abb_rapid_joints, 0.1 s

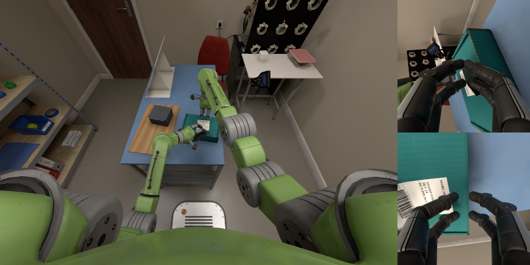R joints -16 39 45 10 38 -115 64, 642 -41 940, 0 0 -100, 98 -18 0, 14, tips 18 -15 147, 18 15 146, -18 15 146, -18 -15 146. L joints -8 -33 49 87 66 -71 -33, 508 -19 951, 53 -71 -47, -28 37 -89, 0, tips 18 6 146, 18 -6 147, -18 -3 145, -18 18 145. Torso joints 737. Base. Head 0 57. Camera 103 1 1570, 54 0 -84, 0 -100 0
T_ROB_R: MoveAbsJ [-15.6,38.5,45.2,10.1,38.0,-115.1,64.4], vmax, fine, tool0;
T_ROB_R: g_MoveTo 14.3;
T_ROB_R: Set_thumb [18.3,-14.9,146.7];
T_ROB_R: Set_index [18.4,15.4,146.4];
T_ROB_R: Set_middle [-18.4,15.4,146.5];
T_ROB_R: Set_ring [-18.4,-15.0,146.4];
T_ROB_L: MoveAbsJ [-7.7,-32.9,49.3,87.3,66.2,-71.2,-33.1], vmax, fine, tool0;
T_ROB_L: g_MoveTo 0.0;
T_ROB_L: Set_thumb [18.4,6.4,146.5];
T_ROB_L: Set_index [18.4,-6.0,146.5];
T_ROB_L: Set_middle [-18.4,-2.9,144.6];
T_ROB_L: Set_ring [-18.4,18.3,145.1];
Set_torso [737.3];
Set_base [0.0,0.0,0.0];
Set_head [0.1,57.2];

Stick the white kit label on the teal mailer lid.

T_ROB_R: MoveAbsJ [-15.6,39.0,43.1,10.7,37.0,-113.2,63.3], vmax, fine, tool0;
T_ROB_R: g_MoveTo 14.8;
T_ROB_R: Set_thumb [18.4,-14.5,146.2];
T_ROB_R: Set_index [18.4,15.3,146.3];
T_ROB_R: Set_middle [-18.4,15.1,146.4];
T_ROB_R: Set_ring [-18.4,-14.6,146.7];
T_ROB_L: MoveAbsJ [-7.7,-33.0,49.3,87.4,66.3,-71.2,-33.1], vmax, fine, tool0;
T_ROB_L: Set_thumb [18.4,3.0,144.4];
T_ROB_L: Set_index [18.4,-0.4,144.0];
T_ROB_L: Set_middle [-18.4,-2.1,144.9];
T_ROB_L: Set_ring [-18.4,17.5,145.5];
